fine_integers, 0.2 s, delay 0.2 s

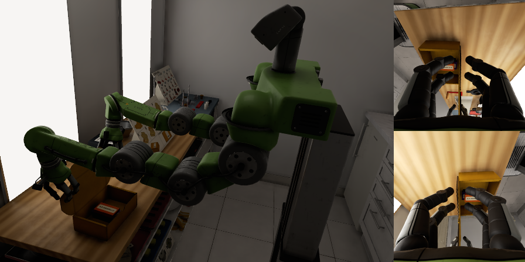R 681 -139 184, -2 26 -97, -100 3 2, 21, tips 18 -17 146, 18 19 146, -18 18 147, -18 -17 147. L 687 134 186, -3 -26 -97, 100 -2 -2, 21, tips 19 19 146, 18 -18 147, -18 -19 146, -18 19 146. Base. Camera 41 841 848, 23 -89 -40, -95 -29 8
68065,-13896,18369,-20615,21210,2960,2080,1812,-1743,14642,1842,1938,14633,-1842,1780,14676,-1842,-1678,14702,68681,13424,18578,21140,20675,-3014,2070,1886,1872,14631,1842,-1797,14653,-1842,-1899,14627,-1842,1892,14633,0,0,0

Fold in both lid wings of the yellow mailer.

68012,-13898,18393,-20595,21191,2918,871,1812,-1020,14641,1842,1316,14632,-1842,1002,14677,-1842,-746,14705,68662,13369,18633,21115,20655,-2968,764,1887,1238,14629,1842,-1023,14652,-1842,-1278,14627,-1842,1271,14633,-6,14,1
